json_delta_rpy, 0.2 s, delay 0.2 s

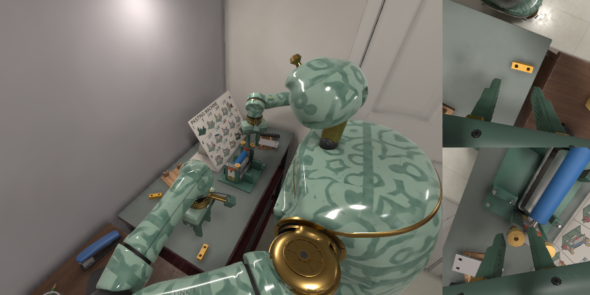R 386 -332 927, 0 0 -100, 76 65 0, 32. L 356 152 951, 0 0 -100, -8 100 0, 44. Base. Camera 125 425 1514, 40 -69 -61, -88 -48 -3

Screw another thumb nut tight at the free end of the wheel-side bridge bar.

{"right": {"position": {"x": 0.4, "y": -0.2, "z": -0.4}, "rotation": {"roll": 0.0, "pitch": 0.0, "yaw": -12.1}, "grip": 0.14}}
